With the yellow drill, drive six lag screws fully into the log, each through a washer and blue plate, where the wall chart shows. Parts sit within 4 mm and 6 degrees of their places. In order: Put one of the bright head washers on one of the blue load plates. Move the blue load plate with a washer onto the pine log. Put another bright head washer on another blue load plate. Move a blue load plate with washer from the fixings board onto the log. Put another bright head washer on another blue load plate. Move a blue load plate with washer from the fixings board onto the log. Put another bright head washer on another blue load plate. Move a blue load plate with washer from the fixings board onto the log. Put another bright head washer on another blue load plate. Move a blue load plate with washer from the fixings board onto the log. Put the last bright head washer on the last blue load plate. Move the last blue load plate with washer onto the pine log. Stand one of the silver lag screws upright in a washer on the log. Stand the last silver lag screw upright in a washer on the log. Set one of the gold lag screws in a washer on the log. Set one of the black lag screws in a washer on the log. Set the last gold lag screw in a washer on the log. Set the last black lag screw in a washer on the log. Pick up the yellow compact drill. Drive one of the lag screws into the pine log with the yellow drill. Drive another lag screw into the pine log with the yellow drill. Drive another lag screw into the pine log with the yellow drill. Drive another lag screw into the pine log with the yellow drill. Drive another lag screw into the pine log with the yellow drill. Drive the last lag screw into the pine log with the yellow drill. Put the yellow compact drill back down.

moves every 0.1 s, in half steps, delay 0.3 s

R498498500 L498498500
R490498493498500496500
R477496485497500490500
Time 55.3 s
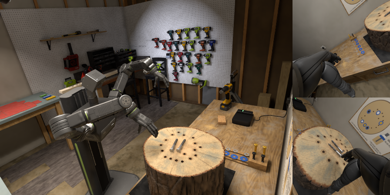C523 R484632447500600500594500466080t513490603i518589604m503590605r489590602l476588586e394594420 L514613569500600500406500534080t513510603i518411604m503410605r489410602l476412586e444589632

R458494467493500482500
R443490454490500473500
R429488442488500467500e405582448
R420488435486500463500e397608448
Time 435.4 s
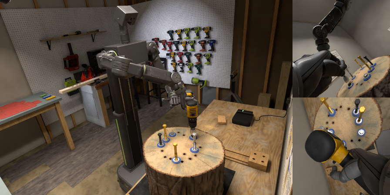C523 R555616471588538473457589485010t529527594i518563594m505536575r492529570l475542568e461547478 L527630502494557418504582557000t529445586i517465554m505466554r492468549l482468545e529619626

Ri501494502m500496480
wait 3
Ri500512500
Ri499508501m500495483
Ri498503502
Ri497495503
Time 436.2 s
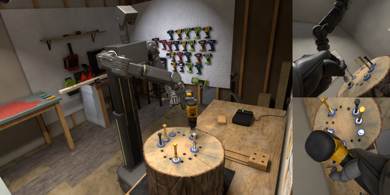C523 R555616471588538473457589485016t529525594i519571598m505537575r492530570l476543568e461547478 L527630502494557418504582557000t529445586i517465554m505466554r492468549l482468546e529619626

hold
Ri500494503
Ri502494503m500495486
Ll501501500
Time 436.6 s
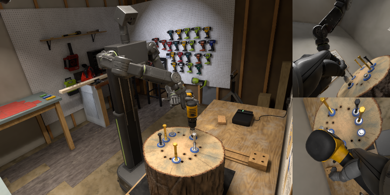C523 R555616471588538473457589485022t529523594i517578599m505537575r492530570l476543568e460547478 L527630502494557418504582557000t529445586i517465554m505466554r492468549l482468546e529619626

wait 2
R494494506504498504500 L494500504
R494498506 L494502504l500499500
R494500506 L494506504
R494502504504498504500 L498508504
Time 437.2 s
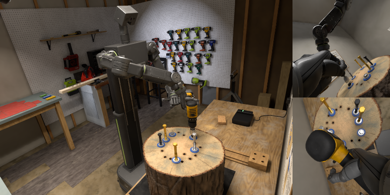C523 R555616471588538473457589485027t529520594i518581601m505537576r492530570l475543568e461547478 L526631502494557418504582557000t529445586i517465554m505466554r492468549l482469546e529619626

R494504504 L500512504
R494506506 L502512502
R494504506 L502510502
L504506502
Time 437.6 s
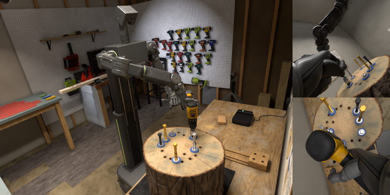C523 R555617471589538474458589484027t529520594i518581601m505537576r492530570l475543568e461548478 L526632502494557418504582557000t529445586i517465554m505466554r492468549l482468546e527620625

R492496506 Ll499500500
hold
Ri500498502
R492492507i501494503
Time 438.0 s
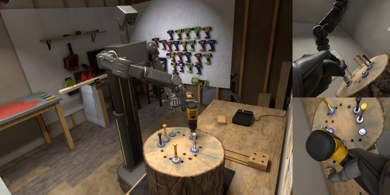C523 R555619471589538473458589485027t529520594i518581601m505537576r492530570l476543568e461549478 L527634502494557418504582557000t529445586i517465554m505466554r492468549l482468546e525620625

Ri501494503
Ri502494503
Rt498544485i499450479m500496478r499502479l506489477 L496496504l501500500
Ri498445448m500497476r499505476l506489473
Rt497547482i498460443m500498474r499506475l506489471 L494496504
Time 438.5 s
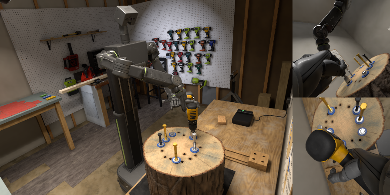C523 R555619471589538473457589485029t529520594i518586601m505537576r492530570l476543568e461550478 L527634502495557418504582557000t529445586i517465554m505466554r492468549l481468546e525621625

R491492509t496551478i498479454m499498473r499507473l506490470
R489492509t494552477m499500472r499507473l507489470
R489492509t495551477m499500470r499507472l506492468
Rt497546480i497482459l506492469
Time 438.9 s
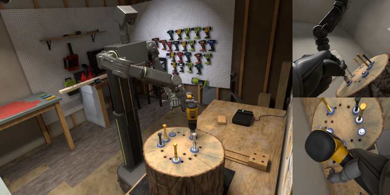C523 R555619471588538473457589485015t531518595i519555585m505537575r492530570l476543568e461550478 L527634502495557418504582557000t529445586i517465554m505466554r492468549l482468546e524621625

Rt497544479m499500469r499507471 Ll500500501
Rm499500468r499506470l506493468
Rt497541481 L498496502
R492494507t497541480i496483459r499506469l506493469 L498494502l499500500
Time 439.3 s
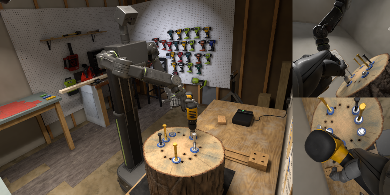C523 R555619471588538473457589485007t529526594i519555585m504536575r492530570l476542568e461550478 L527634502495557418504582557000t529445586i517465554m505466554r492468549l482468546e524621625

Rr499506468l507491469
R492494507t496542479l506493468 L500496504
R492494507t497541480i495483459l506493469 L500498504
Rt497541478l506492469
